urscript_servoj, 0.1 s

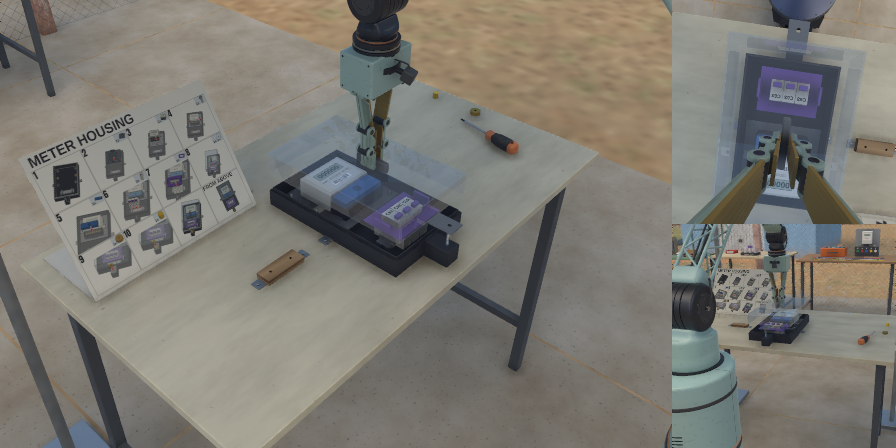R joints 0 42 95 0 43 0, 850 -3 167, 0 0 -100, 0 100 0, 11. Torso joints 158. Camera 82 963 966, 52 -58 -62, -74 -67 0
servoj([0.0023, 0.7309, 1.6616, -0.0040, 0.7504, 0.0005])
rq_move(239)
set_torso([0.158])

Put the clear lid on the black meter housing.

servoj([0.0044, 0.7330, 1.6661, -0.0004, 0.7413, -0.0041])
rq_move(254)
